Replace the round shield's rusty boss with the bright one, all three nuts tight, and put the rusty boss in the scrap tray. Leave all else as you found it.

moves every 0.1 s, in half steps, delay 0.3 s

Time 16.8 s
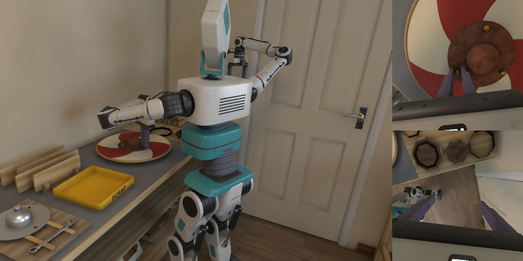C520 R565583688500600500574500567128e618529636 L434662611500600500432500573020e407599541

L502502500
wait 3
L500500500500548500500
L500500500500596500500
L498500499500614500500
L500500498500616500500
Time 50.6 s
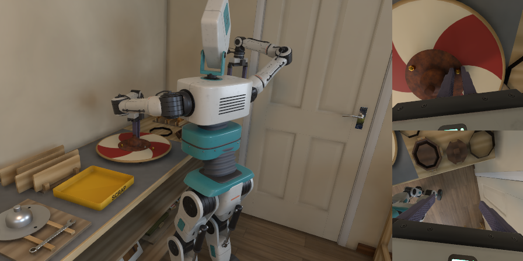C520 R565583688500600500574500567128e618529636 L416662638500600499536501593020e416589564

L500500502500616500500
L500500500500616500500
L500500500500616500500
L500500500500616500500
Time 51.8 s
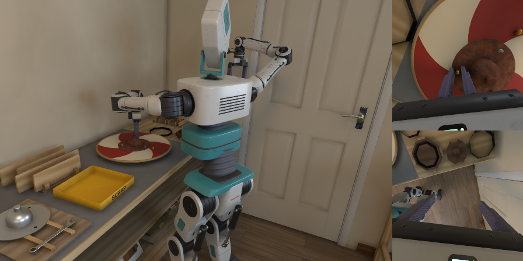C520 R565583688500600500574500567128e618529636 L416662638500600500515500401020e415586564

L500500498500608500480
L500500500500568500500
L500500500
L500500500499504502500
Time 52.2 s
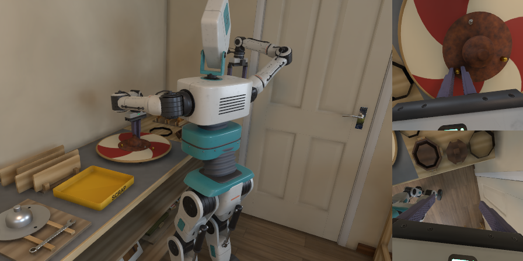C520 R565583688500600500574500567128e618529636 L416662638501600500435501424020e415585564

hold
L500500500500500500500
hold
hold
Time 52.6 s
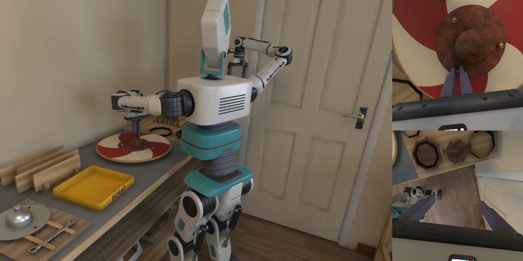C520 R565583688500600500574500567128e618529636 L416662638500600500421500439012e415585564

L500500500500450500500
L500500500500402500500
L500500500500386500500
L500500500500386500500
L500500500500384500500
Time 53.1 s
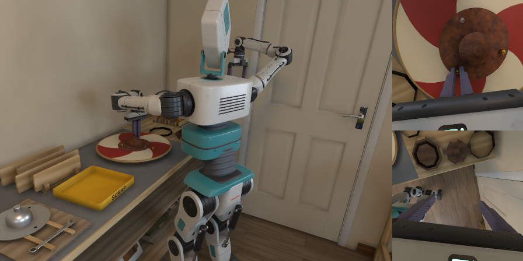C520 R565583688500600500574500567128e618529636 L416662638500600500448500415012e415585564

L500500500502384500500
L500500500502384500500
L500500500502384500500
L500500500502384500500
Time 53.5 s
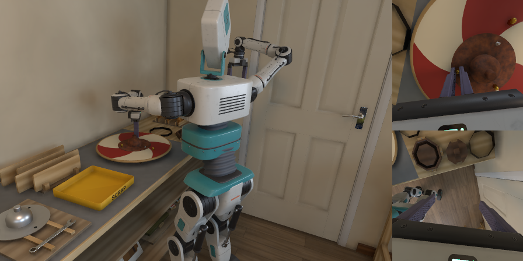C520 R565583688500600500574500567128e618529636 L416662638500600500531500405012e415586564

L500500500500384500500
L500500500500384500500
L500500500502384500500
L500500500500384500500
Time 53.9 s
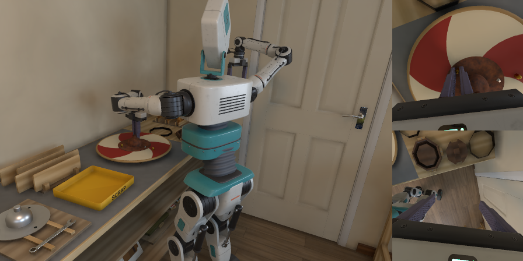C520 R565583688500600500574500567128e618529636 L416662638500600500588500453012e415586564

L500500500500384500500
L500500500500384500500
L500500500500384500500
L500500500500384500500
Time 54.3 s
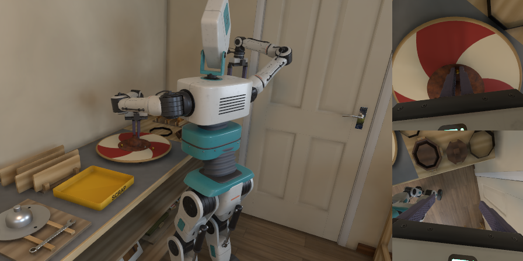C520 R565583688500600500574500567128e618529636 L416662638500600500588500547012e415588564

L500500500500384500500
L500500500500384500500
L500500500500384500500
L500498500500384500500
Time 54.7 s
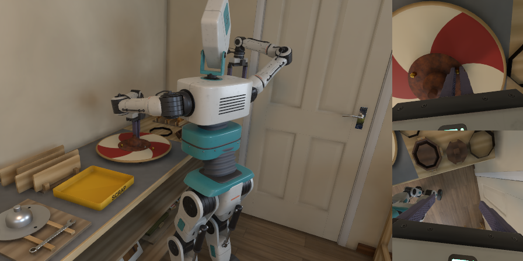C520 R565583688500600500574500567128e618529636 L416662638500600500520500598012e415589563

L500498500500384500500
L500498500500384500500
L500498500500392500510
L500500498500432500508
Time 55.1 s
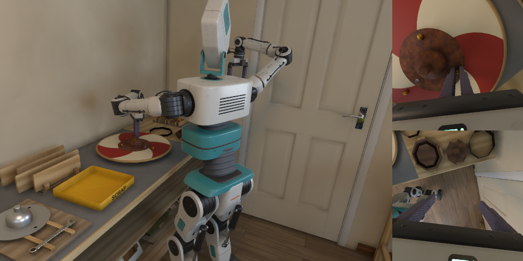C520 R565583688500600500574500567128e618529636 L416662638500600500447500585012e416590563

hold
hold
hold
L500500502
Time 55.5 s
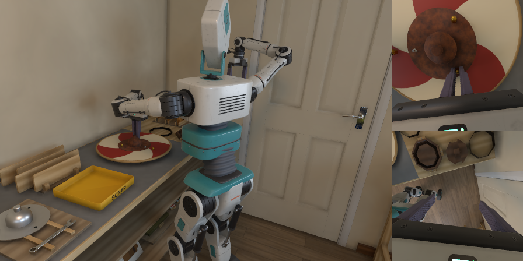C520 R565583688500600500574500567128e618529636 L416662638500600500407500537020e416591563

hold
hold
hold
hold
hold
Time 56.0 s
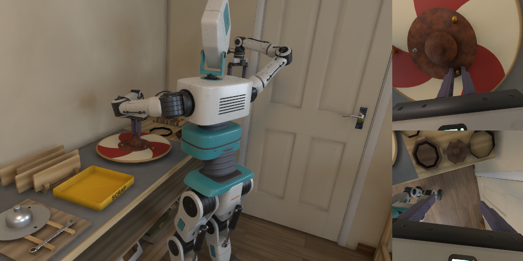C520 R565583688500600500574500567128e618529636 L416662638500600500407500538020e416591563

L500500500500548500500
L500500500500596500500
L500500500500614500500
L500500498500616500500
L500498500500616500500
L500500500500616500500
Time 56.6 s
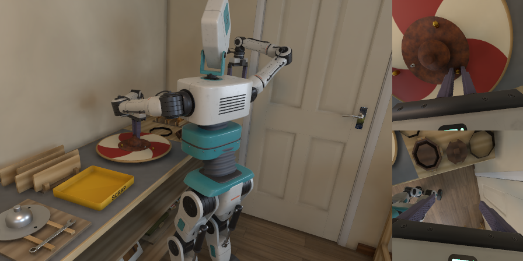C520 R565583688500600500574500567128e618529636 L416662638500600500434500575020e416591563

L500500500500616500500
L500500500500616500500
L500500500500616500500
L500500500500616500500
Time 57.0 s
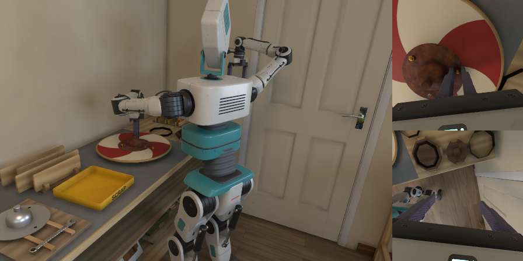C520 R565583688500600500574500567128e618529636 L416662638500600500515500599020e415589563

L500500500500616500500
L500500500500616500500
L500500500500616500500
L500500500500616500500
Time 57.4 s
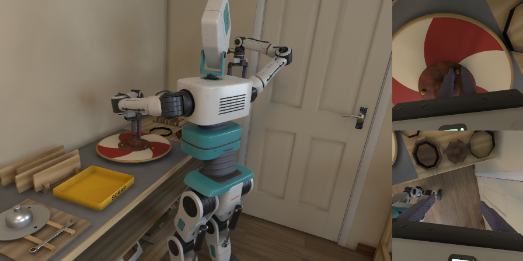C520 R565583688500600500574500567128e618529636 L416662638500600500590500543020e415587564

L500500500500616500500
L500500500500614500500
L498500500500614500500
L498500500500616500500
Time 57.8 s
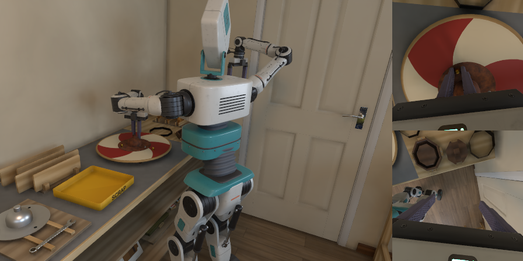C520 R565583688500600500574500567128e618529636 L416662638500600500591500458020e415586564

L500500500500616500500
L500500500500616500500
L500500500500616500500
L500500500500616500500
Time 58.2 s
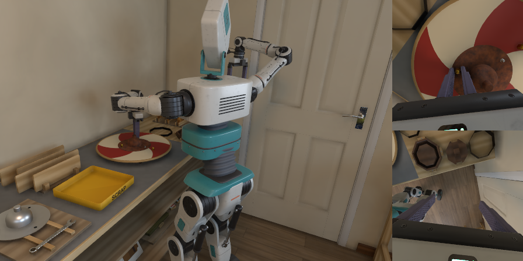C520 R565583688500600500574500567128e618529636 L416662638500600500537500407020e415586564

L500500500500616500500
L500500500498608500480
L500500500498568500500
L502500500500524500500
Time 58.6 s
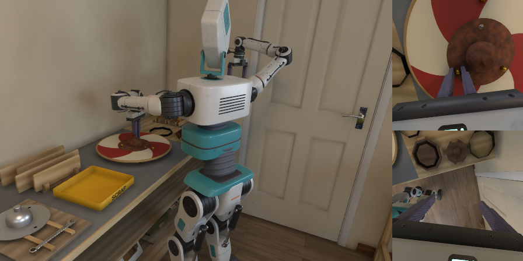C520 R565583688500600500574500567128e618529636 L416662638500600500452501412020e415585564

hold
hold
hold
hold
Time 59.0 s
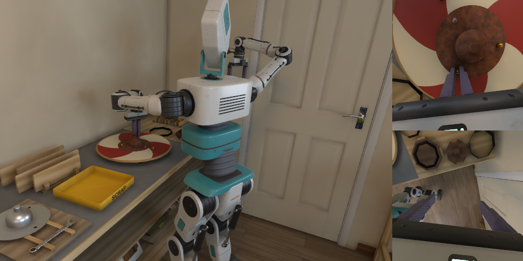C520 R565583688500600500574500567128e618529636 L416662638500600500421500438012e415584564

hold
L500500500500452500500
L500500500500404500500
L500500500500386500500
L500500500500384500500
L500500500500384500500
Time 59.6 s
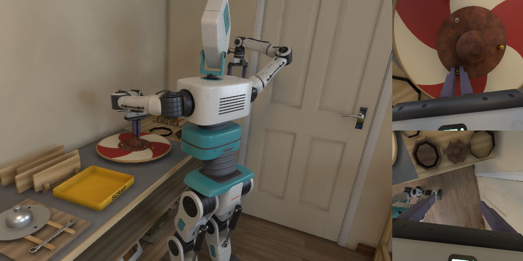C520 R565583688500600500574500567128e618529636 L416662638500600500431500428012e415584564

L500500500500384500500
L500500500502384500500
L500500500502384500500
L500500500500384500500
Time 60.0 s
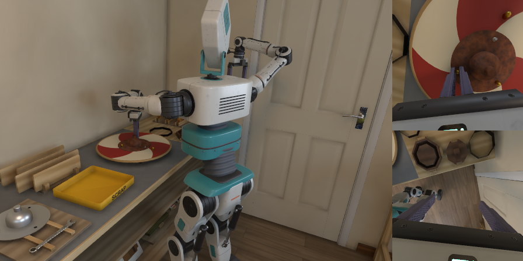C520 R565583688500600500574500567128e618529636 L416662638500600500510500401012e415585564

L500500500500384500500
L500500500500384500500
L500500500500384500500
L500500500500384500500
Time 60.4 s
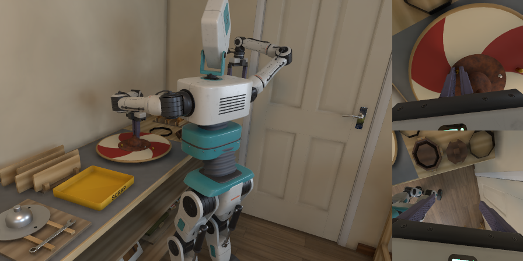C520 R565583688500600500574500567128e618529636 L416662638500600500588500453012e415586564

L500500500500384500500
L500500500500384500500
L500500500500384500500
L500500500500384500500
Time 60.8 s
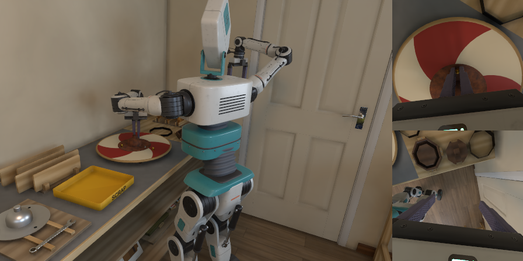C520 R565583688500600500574500567128e618529636 L416662638500600500593500538012e415587564

L500500500500384500500
L500500500500384500500
L500500500500384500500
L500500500500384500500
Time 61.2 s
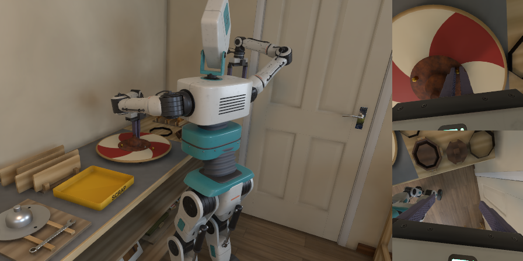C520 R565583688500600500574500567128e618529636 L416662638500600500541500591012e415588563

L500500500500384500500
L500500500500384500500
L500500500500392500510
L500500500500432500508
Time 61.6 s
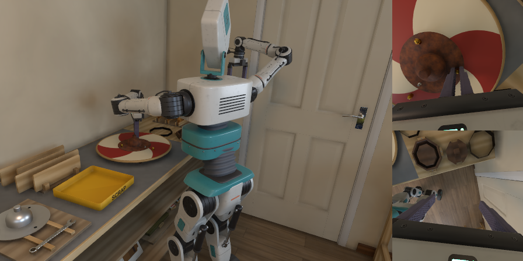C520 R565583688500600500574500567128e618529636 L416662638500600500456500590012e415589563

hold
hold
hold
hold
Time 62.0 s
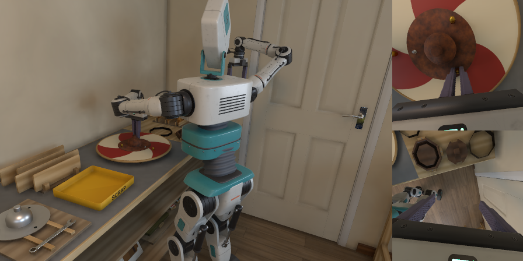C520 R565583688500600500574500567128e618529636 L416662638500600500407500537022e416591563

hold
hold
L500500500500548500500
L500500500500596500500
L500498500500614500500
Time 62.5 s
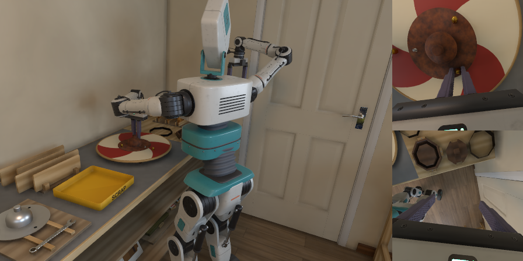C520 R565583688500600500574500567128e618529636 L416662638500600500407500537020e416591563

L498498500500616500500
L500500500500616500500
L500500500500616500500
L500500500500616500500
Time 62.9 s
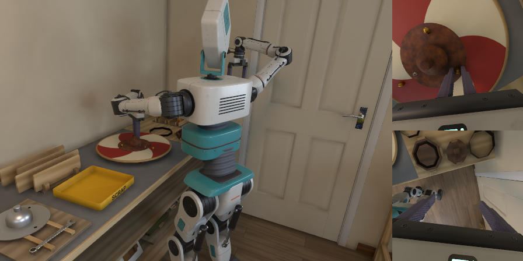C520 R565583688500600500574500567128e618529636 L416661638500600500451500587020e415590563

L500500500500616502500
L500500500500616500500
L500500500500616500500
L500500500500616500500
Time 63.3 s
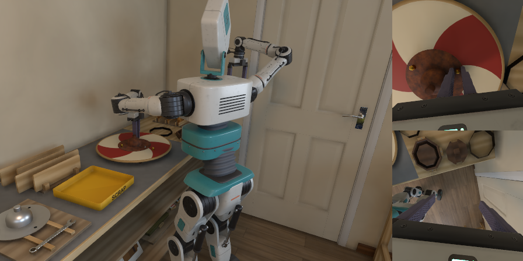C520 R565583688500600500574500567128e618529636 L416662638500600500536500593020e415588564

L500500500500616500500
L500500500500616500500
L500500500500616500500
L500500500500616500500
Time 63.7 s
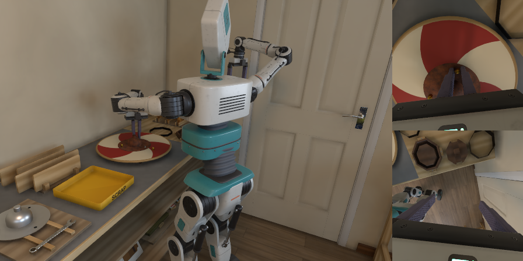C520 R565583688500600500574500567128e618529636 L416661638500600500595500533020e415587564

L498500500500616500500
L498500500500616500500
L500500500500614500500
L500500500500614500500
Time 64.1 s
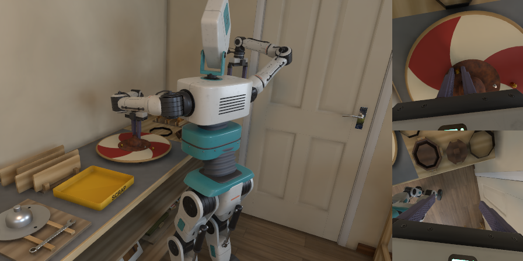C520 R565583688500600500574500567128e618529636 L416662638500600500586500448020e415586564

L500500500500616500500
L500500500500616500500
L500500500500616500500
L500500500500616500500
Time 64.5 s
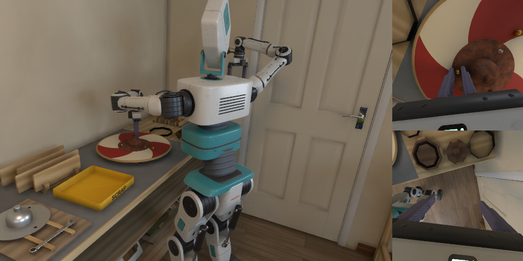C520 R565583688500600500574500567128e618529636 L416661638500600500516500401020e415585564

L500500500500608500480
L502500500500568502500
L500500500499524502500
L500500498498504500500
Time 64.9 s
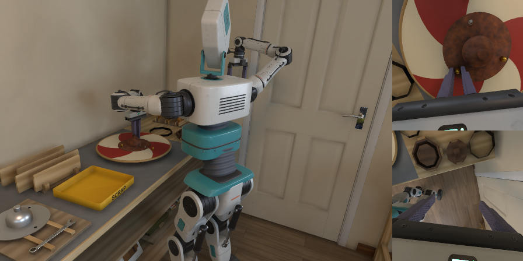C520 R565583688500600500574500567128e618529636 L416661638501600500428501430020e415584564

L500500500
hold
hold
hold
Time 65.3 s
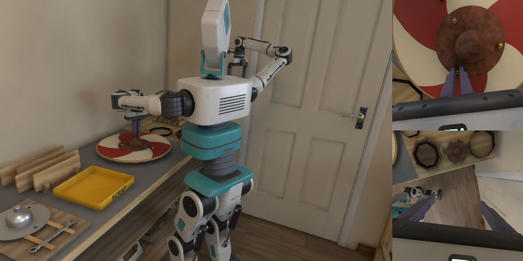C520 R565583688500600500574500567128e618529636 L416662638500600500421500439012e415584564

L500500500500450500500
L500500500500402500500
L500500500500386500500
L500500500502386500500
L500500500502384500500
L500500500500384500500
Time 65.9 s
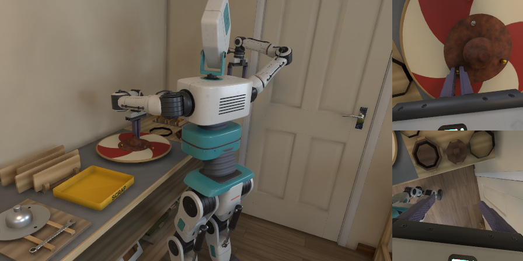C520 R565583688500600500574500567128e618529636 L416661638500600500457500410012e415584564

L500500500500384500500
L500500500502384500500
L500500500502384500500
L500500500500384500500
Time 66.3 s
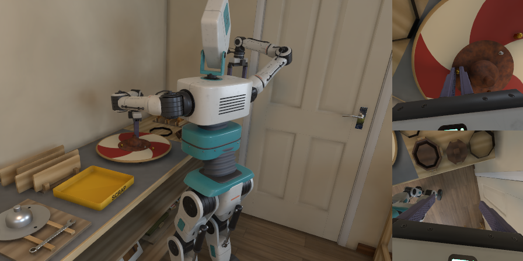C520 R565583688500600500574500567128e618529636 L416661638500600500541500409012e415585564

L500500500500384500500
L500500500502384500500
L500500500500384500500
L500500500500384500500
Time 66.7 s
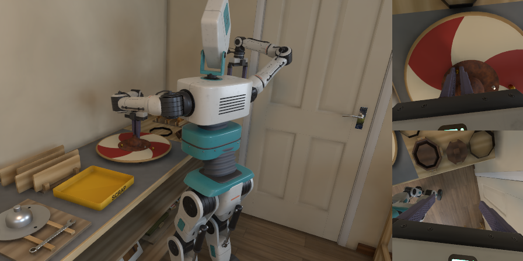C520 R565583688500600500574500567128e618529636 L416661638500600500596500473012e415586564

L500500500502384500500
L500500500500384500500
L500500500500384500500
L500500500500384500500
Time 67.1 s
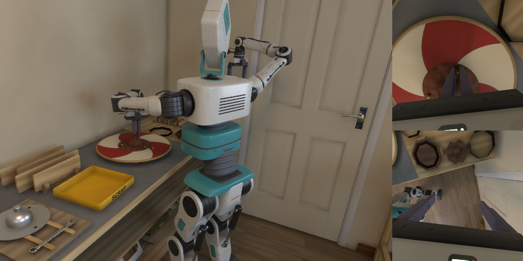C520 R565583688500600500574500567128e618529636 L416661638500600500576500565012e415587564

L500500500500384500500
L500500500500384500500
L500500500500384500500
L500500500500384500500
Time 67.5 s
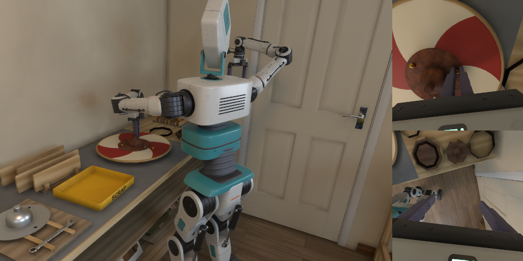C520 R565583688500600500574500567128e618529636 L416661638500600500509500600012e415588564

L500500500500384500500
L500500500500392500510
L500500500500434500508
L500500500500476500500
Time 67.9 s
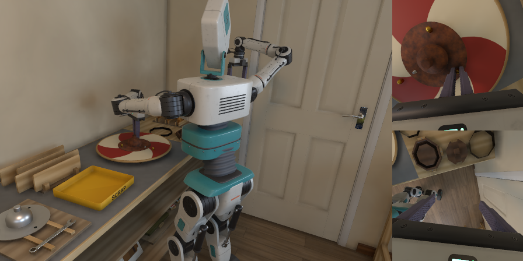C520 R565583688500600500574500567128e618529636 L416661638500600500422500563012e416590564

hold
hold
hold
hold
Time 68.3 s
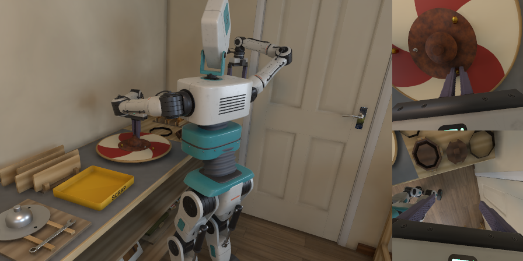C520 R565583688500600500574500567128e618529636 L416661638500600500407500537022e416590564

hold
L500500500500548500500
L500500500500598500500
L500498500500616500500
L500498500500616500500
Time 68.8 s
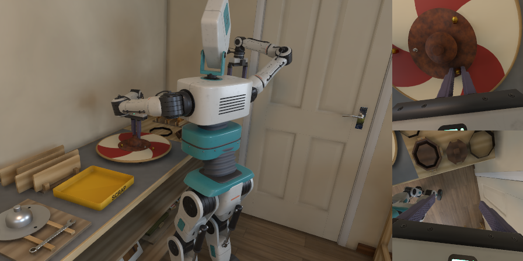C520 R565583688500600500574500567128e618529636 L416661638500600500413500550020e416590564

L500500500500616500500
L500500500500616500500
L500500500500616500500
L500500500500616500500
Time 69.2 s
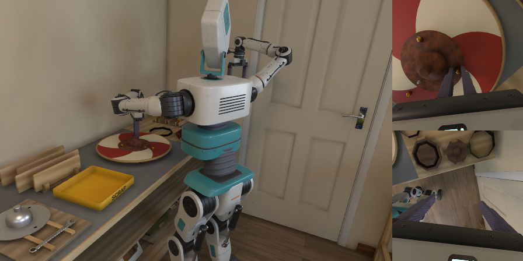C520 R565583688500600500574500567128e618529636 L416661638500600499482501598020e415588564

L500500500502616500500
L500500500502616500500
L500500500500614500500
L500500500500614500500
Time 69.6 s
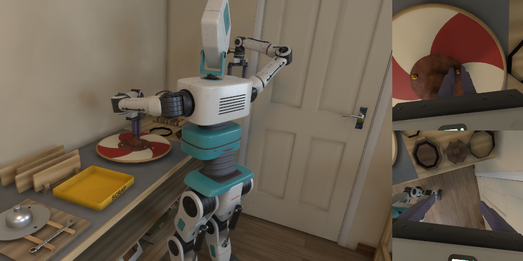C520 R565583688500600500574500567128e618529636 L416661638500600500555500583020e415587564

L500500500500616500500
L498500500500616500500
L498500500500616500500
L500500500500616500500
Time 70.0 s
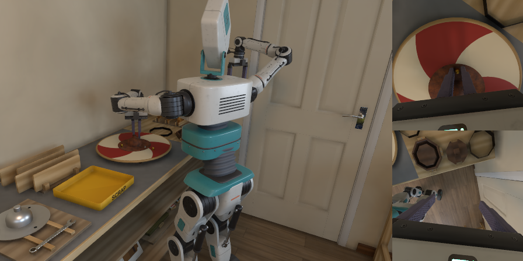C520 R565583688500600500574500567128e618529636 L416661638500600500599500512020e415586563

L500500500500616500500
L500500500500616500500
L500500500500616500500
L502500500500616500500
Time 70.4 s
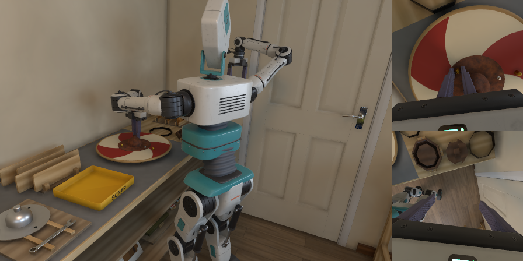C520 R565583688500600500574500567128e618529636 L416661638500600500565500424020e415585564

L500500500500616500500
L500500500500616500500
L500500500500616500500
L500500500500608500480
